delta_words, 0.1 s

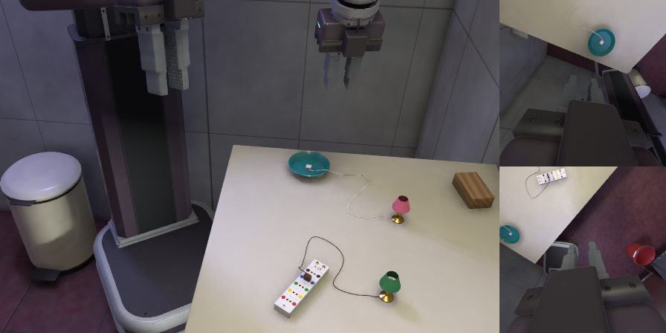R -100 285 545, 4 97 -24, -68 -15 -72, 23. L 152 384 741, -2 98 18, -100 0 -9, 23. Camera 551, 0 61 79, 100 -1 0

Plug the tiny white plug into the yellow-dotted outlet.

R right 11 down 14 away 3 tipnear 3 ccw 9 tipright 1 L left 14 down 36 near 8 tipaway 3 cw 8
